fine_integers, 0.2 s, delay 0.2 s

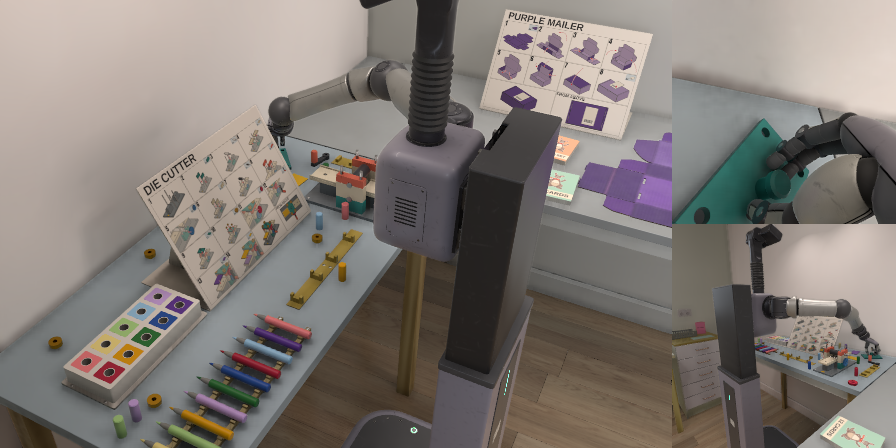R 613 -375 22, 0 1 -100, 65 -76 0, 26, tips 12 20 104, 20 58 105, 5 58 105, -8 34 55. Base. Camera -320 1019 1007, 38 -71 -59, -88 -47 0
61271,-37538,2189,-29450,-10821,-87,2551,1246,2025,10430,1980,5849,10516,491,5822,10496,-816,3382,5512,0,0,0

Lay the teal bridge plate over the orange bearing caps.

61264,-37562,2207,-29453,-10826,-96,1393,1250,2637,10432,1982,5171,10521,490,5194,10503,-815,3410,5457,1,-1,0
